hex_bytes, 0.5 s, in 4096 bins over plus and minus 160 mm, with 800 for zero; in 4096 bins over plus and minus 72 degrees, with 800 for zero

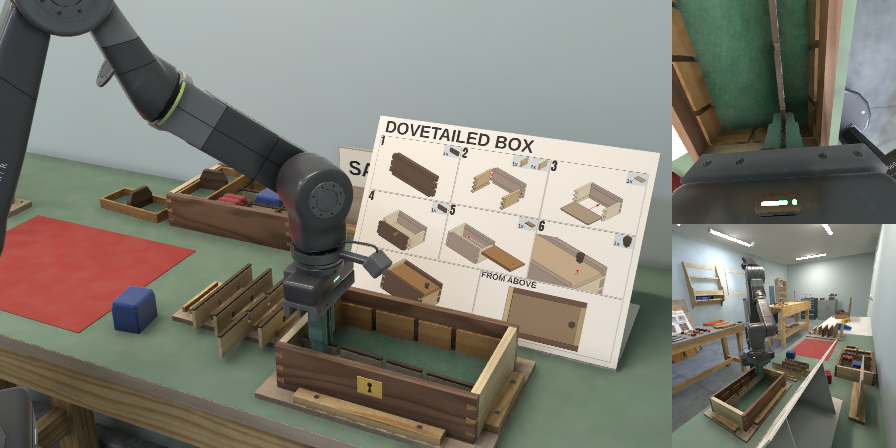R -31 612 934, 1 100 -1, -45 0 -89, 5. Base. Camera 1504, -1 42 91, 100 2 0

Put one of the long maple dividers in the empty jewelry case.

8028008687FE803808C36800800800
